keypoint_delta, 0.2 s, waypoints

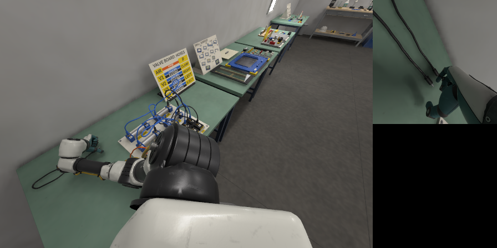R -511 657 383, 30 91 30, -80 7 59, 36, tips 16 11 118, 15 79 114, 6 43 74, -10 40 66, -21 39 60. Base. Head -85 49. Camera 680, 0 76 66, 100 0 0

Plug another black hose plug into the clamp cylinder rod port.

R494501506481502519500494505t501509488i501491494m500500500l499501499 B500500500
